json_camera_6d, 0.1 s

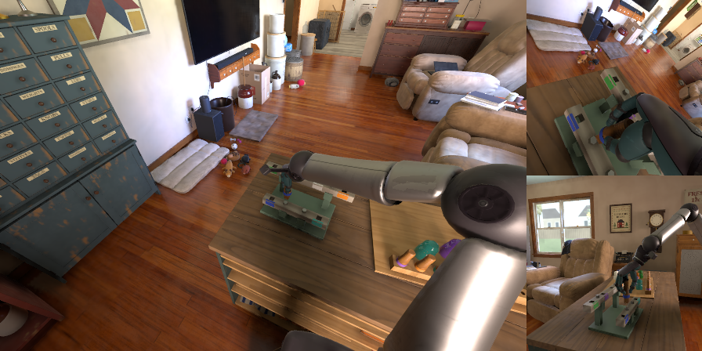R 87 46 767, 0 73 69, -4 -69 73, 16, tips 15 32 124, 24 61 124, 5 65 125, -10 43 56, -22 42 51. Base. Camera 735, 0 -73 -69
{"arm": {"position": [0.087, 0.046, 0.767], "rotation": [-0.999, 0.025, -0.030, -0.039, -0.686, 0.726], "gripper": 0.016, "thumb": [0.015, 0.032, 0.124], "index": [0.024, 0.061, 0.124], "middle": [0.005, 0.065, 0.125], "ring": [-0.010, 0.043, 0.056], "little": [-0.022, 0.042, 0.051]}, "base": [0.000, 0.000, 0.000]}

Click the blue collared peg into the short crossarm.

{"arm": {"position": [0.039, 0.043, 0.797], "rotation": [-1.000, 0.018, -0.021, -0.027, -0.686, 0.727], "gripper": 0.002, "thumb": [0.016, 0.052, 0.117], "index": [0.022, 0.054, 0.122], "middle": [0.006, 0.051, 0.119], "ring": [-0.010, 0.044, 0.056], "little": [-0.022, 0.042, 0.051]}, "base": [0.000, 0.000, 0.000]}
